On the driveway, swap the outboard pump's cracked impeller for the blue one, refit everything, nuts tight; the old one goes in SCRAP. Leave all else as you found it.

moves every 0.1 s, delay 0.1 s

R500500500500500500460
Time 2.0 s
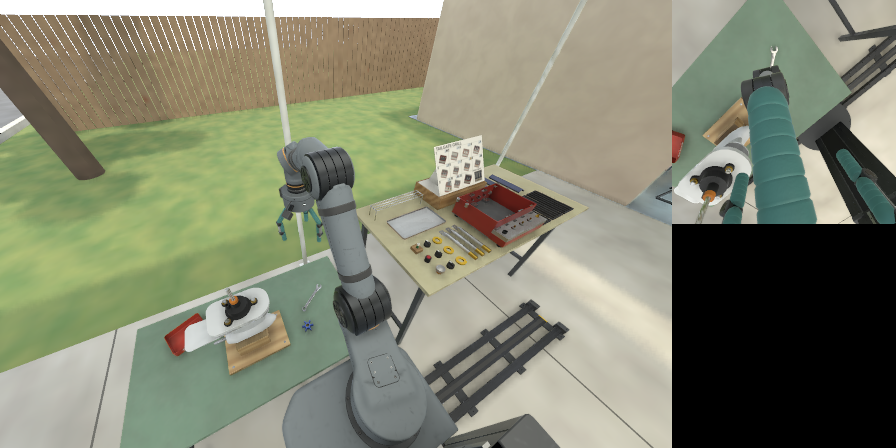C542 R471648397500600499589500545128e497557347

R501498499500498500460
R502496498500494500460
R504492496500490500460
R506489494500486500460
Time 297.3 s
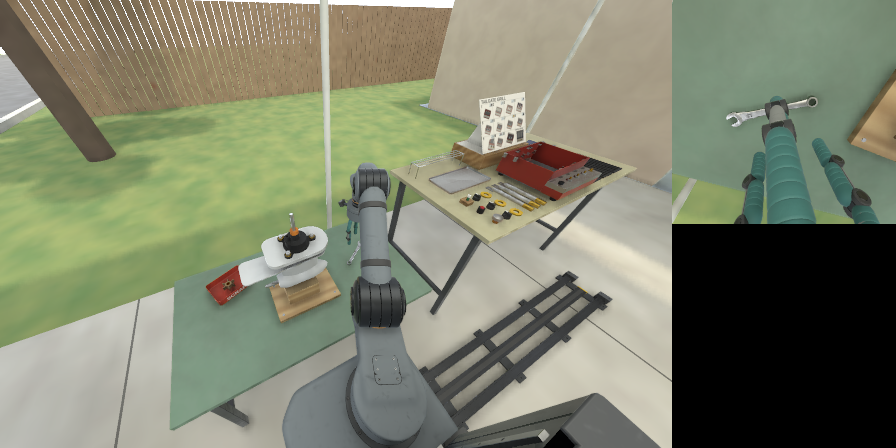C542 R525685427500600500506500400070e525582376

hold
hold
hold
hold
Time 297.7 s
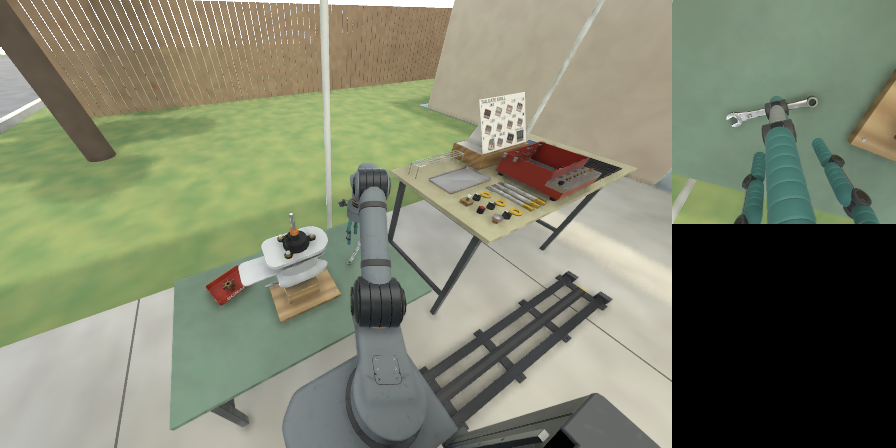C542 R525685427500600500506500400070e525583376

done
